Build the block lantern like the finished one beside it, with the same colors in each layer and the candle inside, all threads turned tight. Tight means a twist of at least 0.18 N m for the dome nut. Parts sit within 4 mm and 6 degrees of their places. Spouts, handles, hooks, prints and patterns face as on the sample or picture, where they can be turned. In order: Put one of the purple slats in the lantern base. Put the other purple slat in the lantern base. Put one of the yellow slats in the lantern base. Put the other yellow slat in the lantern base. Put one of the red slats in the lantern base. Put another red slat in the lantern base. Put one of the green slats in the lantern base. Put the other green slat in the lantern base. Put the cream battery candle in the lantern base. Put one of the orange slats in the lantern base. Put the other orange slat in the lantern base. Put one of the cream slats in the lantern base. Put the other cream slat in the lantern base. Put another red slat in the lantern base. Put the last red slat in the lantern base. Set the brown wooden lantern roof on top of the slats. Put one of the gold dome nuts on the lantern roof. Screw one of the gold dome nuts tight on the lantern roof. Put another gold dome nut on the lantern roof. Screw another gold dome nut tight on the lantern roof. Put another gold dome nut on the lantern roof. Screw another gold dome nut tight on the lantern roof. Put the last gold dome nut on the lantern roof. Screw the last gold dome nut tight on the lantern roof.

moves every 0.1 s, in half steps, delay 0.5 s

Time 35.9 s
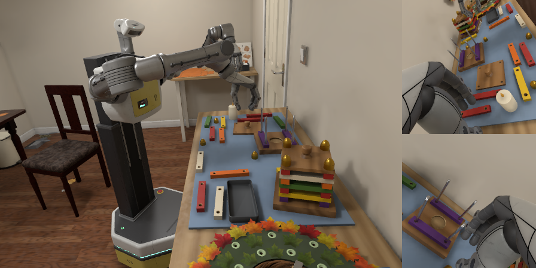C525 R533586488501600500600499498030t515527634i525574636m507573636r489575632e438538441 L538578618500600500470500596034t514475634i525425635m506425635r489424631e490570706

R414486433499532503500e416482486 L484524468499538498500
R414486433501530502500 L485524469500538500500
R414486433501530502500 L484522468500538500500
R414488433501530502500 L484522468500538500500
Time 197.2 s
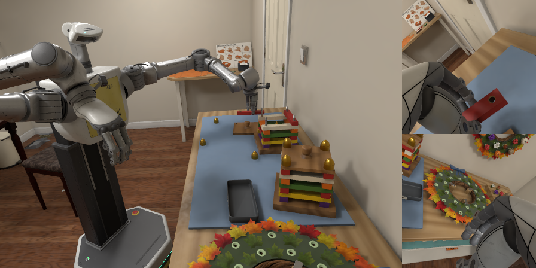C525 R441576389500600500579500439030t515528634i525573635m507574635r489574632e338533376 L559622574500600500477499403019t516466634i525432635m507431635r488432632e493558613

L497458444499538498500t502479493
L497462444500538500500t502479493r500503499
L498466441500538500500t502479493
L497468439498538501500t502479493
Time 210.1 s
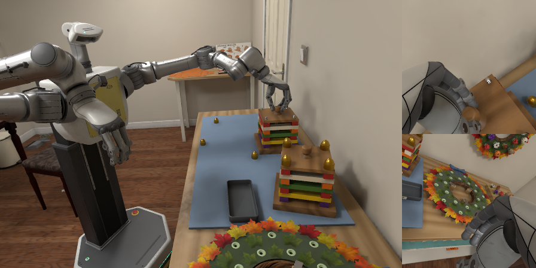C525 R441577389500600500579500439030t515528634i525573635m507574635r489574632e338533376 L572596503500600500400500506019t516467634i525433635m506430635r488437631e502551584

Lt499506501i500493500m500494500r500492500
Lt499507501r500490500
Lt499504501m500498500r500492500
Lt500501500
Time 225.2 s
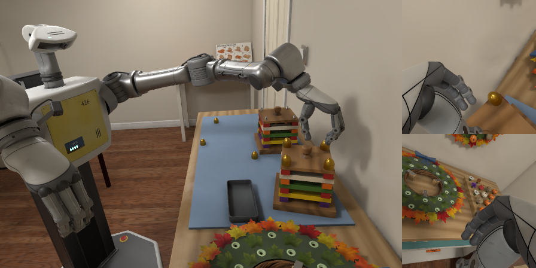C525 R438577335500600500579500439030t515528634i525573635m507574635r489574632e335533322 L575585412500600500411500546036t514475634i525424635m506423635r488423631e497548494

L506538604501478502500e498514577
L505556596501478502500
L506568587500478500500
L505582573500478500500
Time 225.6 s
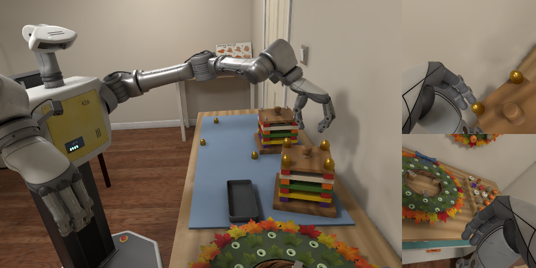C525 R438576335500600500579500439030t515528634i525573635m507574635r489574632e335533322 L576585430501600500407501537037t514476634i525423635m506423635r488422631e499548508

L501590557501480502500
L501592538501484502500
L500586523500486500500e503542501
L498568511e504530492
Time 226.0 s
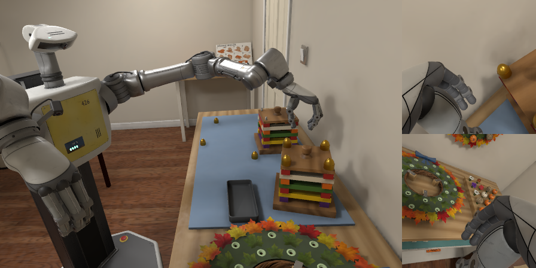C525 R438577335500600500579500439030t515528634i525573635m507574635r489574632e335533322 L578595451500600500402500522037t514476634i525423635m506423635r488422631e499550527

L498542505500496500500
L499518503
L496506501
hold
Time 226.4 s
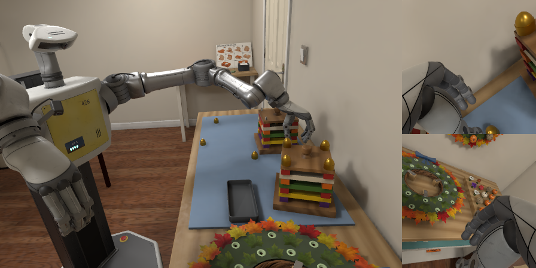C525 R438576335500600500579500439030t515528634i525573635m507574635r489574632e335533322 L579614462500600500400500508037t514476634i525423635m506423635r488422631e498560536

L498498501
hold
L499510503
L497522503
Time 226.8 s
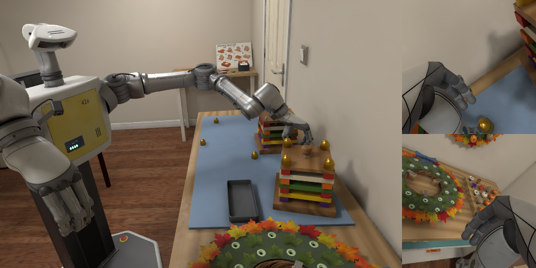C525 R438577335500600500579500439030t515528634i525573635m507574635r489574632e335532322 L579622463500600500400500505037t514476634i525423635m506423635r488422631e498564536

L497530503
L499530503
L499530503
L498526501t500498500i499501500m500502500r500502500
L499524503t501494500i499504500m500506500r500506500
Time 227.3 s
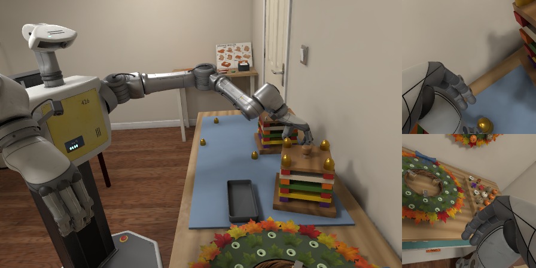C525 R438577335500600500579500439030t515528634i525573635m507574635r489574632e335532322 L579624463500600500400500505037t514476634i525423635m506423635r488422631e498566536

L499520503t501491500i500508500m500509500r500509500
L498512501t502490500i500510500m500505500r500505500
L498502501t500501500i500504500m500506500r500505500
Lt500500499i499500500m500501500r500505500
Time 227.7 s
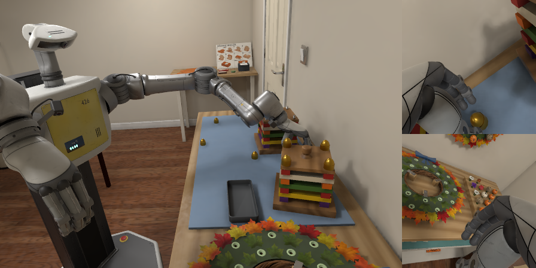C525 R438577335500600500579500439030t515528634i525573635m507574635r489574632e335532322 L579630463500600500400500505037t514476634i525423635m506423635r488422631e498568536

Lt501493498i499503499m500502499r500505500
Lt501485496i499506498m500502498
Lt501488497i500506498
L498494501t501489497m500503499r500501500
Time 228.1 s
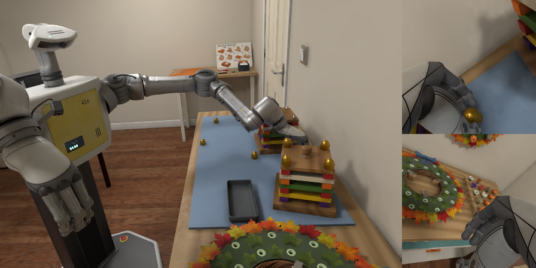C525 R438576335500600500579500439030t515528634i525573635m507574635r489574632e335532322 L579635463500600500400500505021t515468635i525431636m506431636r488430631e498571535

L498482501t500490497i500507498
L498464501500496500500t500490497i499507498
L498442505500488500500t500490498e502468493
L498426507502478499500t500491498
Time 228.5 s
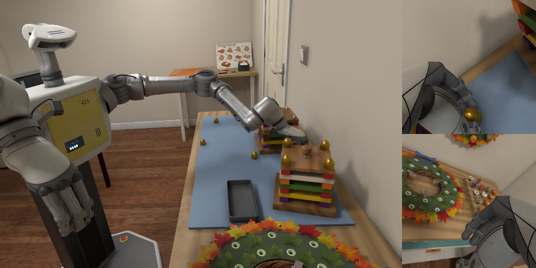C525 R438577335500600500579500439030t515528634i525573635m507574635r489574632e335532322 L579635463500600500400500505020t516467634i524431635m506432635r488436631e498571535

L500418511502470499500t500489497m500504499
L500420513500464500500t501488497i499508498
L500426517500460500500t501486495i499509497
L501432521500460500500t501485495i499510497m500505498
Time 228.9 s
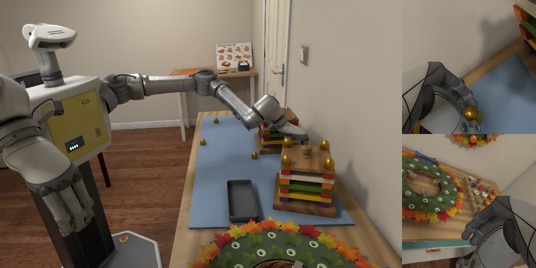C525 R439577335500600500579500439030t515528634i525573635m507574635r489574632e335532322 L579630463500600500400500503019t516466633i525431635m506432635r489437631e498567535

L501436527500460500500t501485496i499511497m500506498r500501500e502468471
L502442529501460502500t501485496
L502444535503462501500t501485496
L503448537502462499500t501485495
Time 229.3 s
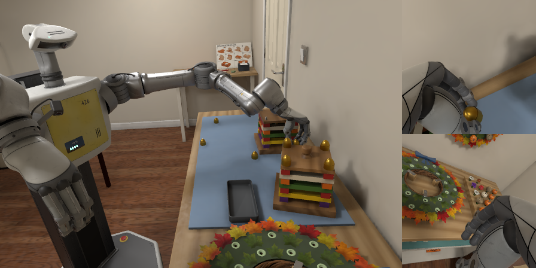C525 R438576335500600500579500439030t515528634i525573635m507574635r489574632e335532322 L579614465500600500402500479019t516466634i525431635m506432635r489437631e499560532

L504454541500460500500t501484495m500505498
L504458545500460500500t501484495
L505462549502462499500t501485495
L504468552503462501500t501485496
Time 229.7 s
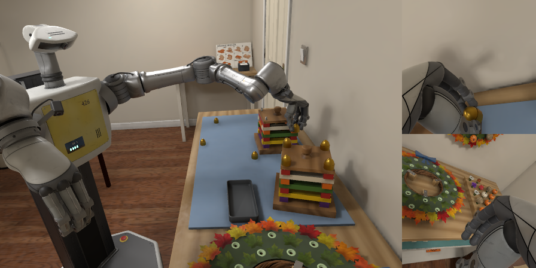C525 R438577335500600500579500439030t515528634i525573635m507574635r489574632e335533322 L580602470500600499411500455018t516466634i525431635m506432635r489437631e499555529

L505472556501460502500t501485496
L506478557500462500500t501485496e502490476
L506482564502462499500t501484495e501492478
L505484566502460499500t501484495e501498474
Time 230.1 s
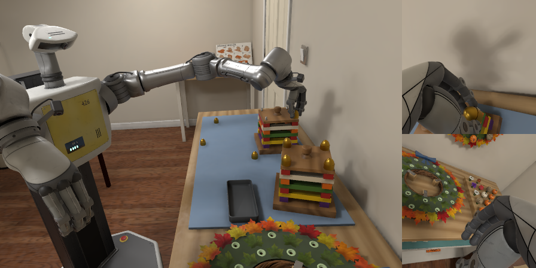C525 R438577335500600500579500439030t515528634i525573635m507574635r489574632e335533322 L581592479500600499428500431018t516466634i526431635m506432635r489437631e499551526

L506490570500460500500t501485495e502504471
L507496572500462500500t501485495e502508470
L508504574502466499500t501485495e505510466
L506508570502470499500t501485496i498511497
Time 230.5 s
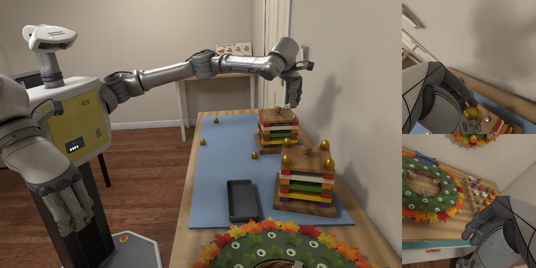C525 R439577335500600500579500439030t515528634i525573635m507574635r489574632e335533322 L583586492500600499454499411018t516466634i526431635m506432635r489437631e499548522

L503510556502478499500t501485496
L501512538502488499500t501485495
L499506520t501484495
Lt501484495
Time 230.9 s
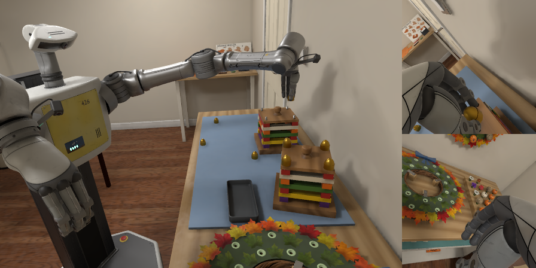C525 R438577335500600500579500439030t515528634i525573635m507574635r489574632e335533322 L585584507500600499481499402018t516466634i526431635m506432635r489437631e499548518

Lt501490497i499508497m500503498
Lt501490497
Lt501490497m500503499
Lt501489497
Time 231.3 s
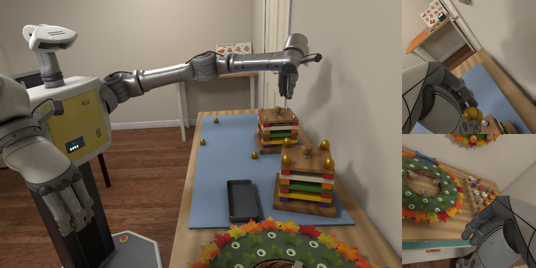C525 R439576335500600500579500439030t515528634i525573635m507574635r489574632e335533322 L587587517500600500495500400018t516466634i525432636m506433635r489437631e499550515

L492500501
hold
L492498503
hold
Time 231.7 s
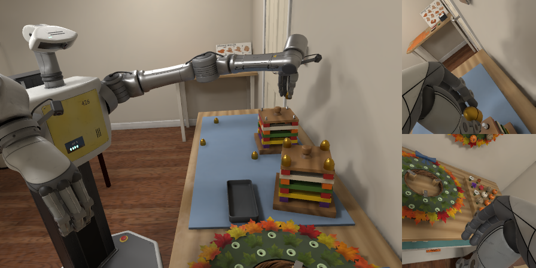C525 R438576335500600500579500439030t515528634i525573635m507574635r489574632e335533322 L587587517500600500495500400019t516467634i525432635m506432635r489437631e499550515

hold
L492512501
L490524502
L492530503
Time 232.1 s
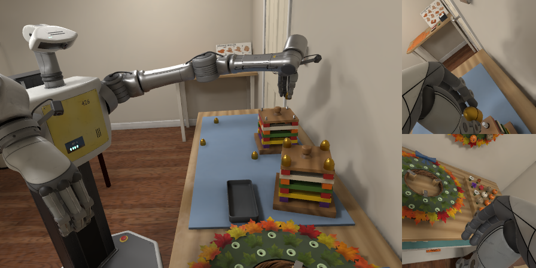C525 R439577335500600500579500439030t515528634i525573635m507574635r489574632e335533322 L587587517500600500495500400019t516467634i525432635m506432635r489437631e499550517

L494530502
L494524502
L494516502
L496510501
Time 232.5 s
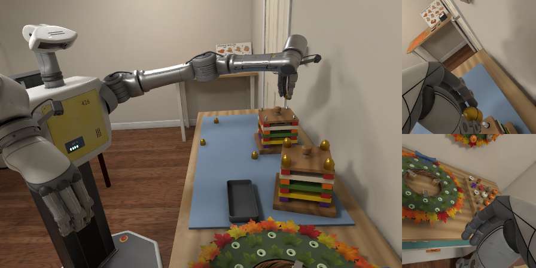C525 R438577335500600500579500439030t515528634i525573635m507574635r489574632e335533322 L586588517500600500495500400019t516467634i525432635m506432635r489437631e499551518

L496510499
L496512499
L494512502
hold
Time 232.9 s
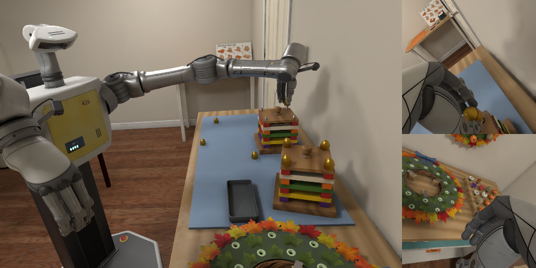C525 R439577335500600500579500439030t515528634i525573635m507574635r489574632e335533322 L586595517500600500495500400019t516467634i525432635m506432635r489437631e500554522

L494500502t501488497i498509498m500503499
Lt501486496i498510497m500504499
Lt502484496i498511497
L494500502500502500500t502484496
